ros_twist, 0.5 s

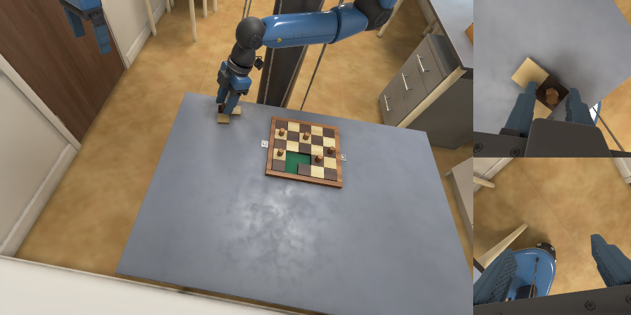R 471 -350 170, 14 -4 -99, -5 -100 4, 94. L 342 -2 29, 27 -14 -95, -46 -89 0, 40. Base. Camera 780 282 580, -46 -23 -86, -54 84 6

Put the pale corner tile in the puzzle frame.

right_twist: {linear: {x: 0.000, y: 0.000, z: 0.000}, angular: {x: 0.00, y: 0.00, z: 0.00}}
right_gripper: {position: 0.094}
left_twist: {linear: {x: 0.002, y: -0.001, z: -0.002}, angular: {x: 0.00, y: 0.00, z: 0.00}}
left_gripper: {position: 0.000}
cmd_vel: {linear: {x: 0.000, y: 0.000}, angular: {z: 0.000}}
